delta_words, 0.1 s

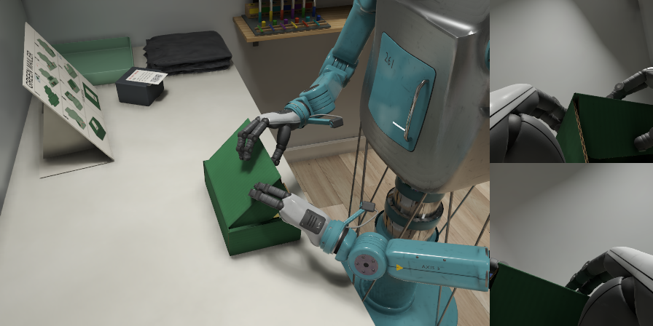R 22 563 716, -39 63 -67, -71 -67 -21, 54, tips 14 11 124, 21 80 126, 4 80 125. L 44 596 637, -57 33 75, 68 71 20, 54, tips 15 -13 124, 21 -83 125, 4 -83 125. Base. Camera 722, -1 62 78, 100 1 0

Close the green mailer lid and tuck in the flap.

R right 5 away 2 tipnear 1 ccw 1 tipright 2 close 4t498504500i500500500m500500500 L right 1 tipaway 0 close 15t501491500i500507500m500504500 B500500500
